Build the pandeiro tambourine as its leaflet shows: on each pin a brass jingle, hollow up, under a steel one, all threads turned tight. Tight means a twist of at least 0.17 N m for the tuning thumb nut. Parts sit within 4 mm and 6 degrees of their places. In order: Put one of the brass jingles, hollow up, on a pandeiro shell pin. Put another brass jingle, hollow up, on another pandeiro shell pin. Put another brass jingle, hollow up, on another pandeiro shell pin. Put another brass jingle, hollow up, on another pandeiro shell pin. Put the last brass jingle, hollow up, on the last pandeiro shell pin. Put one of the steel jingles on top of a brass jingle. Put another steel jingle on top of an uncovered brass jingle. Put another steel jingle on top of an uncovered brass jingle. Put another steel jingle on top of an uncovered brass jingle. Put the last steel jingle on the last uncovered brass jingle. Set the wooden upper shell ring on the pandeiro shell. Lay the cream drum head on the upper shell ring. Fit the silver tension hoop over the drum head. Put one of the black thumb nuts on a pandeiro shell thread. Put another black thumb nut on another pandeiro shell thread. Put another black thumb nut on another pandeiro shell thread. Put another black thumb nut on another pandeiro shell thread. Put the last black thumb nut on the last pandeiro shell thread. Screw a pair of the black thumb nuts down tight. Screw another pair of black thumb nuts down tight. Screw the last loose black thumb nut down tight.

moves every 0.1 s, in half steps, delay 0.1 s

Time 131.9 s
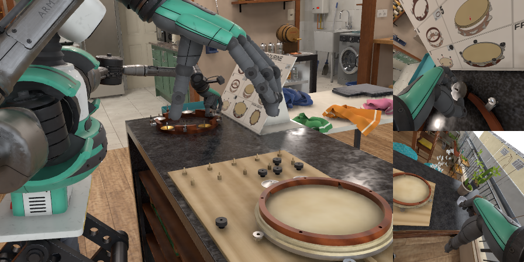C518 R508536362504600499599496489096t515488623i521606624m504606625r487607622l472604602e435542319 L513612631500600500448500415027t516481607i517424608m506455562r490457556l478458551e424550573

Lt500503501m500501503r500501502l500501502
Lt500502500m500501506r500501504l500501503
Ll501503504
Lm500500506r500501506l501501505
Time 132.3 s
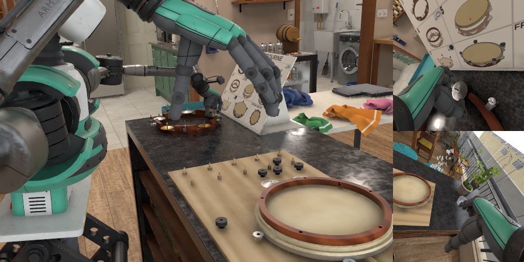C518 R508536362504600499599496489096t515488623i521606624m504606625r487607622l472604602e435542319 L513612631500600500448500415031t516484608i516422608m506456565r490458558l478459553e424550573

Lm500500506
L500496500r500501505l500500503
L499480497500502500500m500500503r500500502
L501460494500504500500r500500502l500500502
